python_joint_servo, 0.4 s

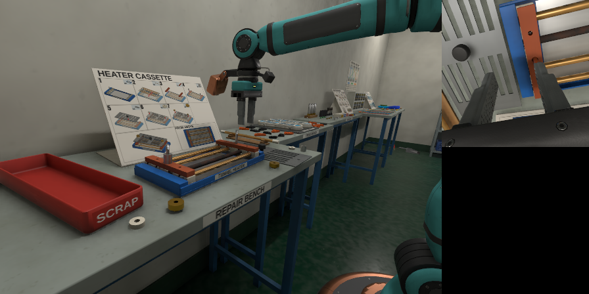R joints -36 -6 105 0 82 9, 490 310 124, 0 -1 -100, -46 89 -1, 44. Camera -136 673 217, 89 -39 -25, -40 -92 3
arm.servo_j([-0.629, -0.109, 1.829, -0.008, 1.430, 0.150])
arm.gripper.move(0.044)

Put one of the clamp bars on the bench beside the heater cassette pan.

arm.servo_j([-0.673, -0.078, 1.799, 0.000, 1.425, 0.193])
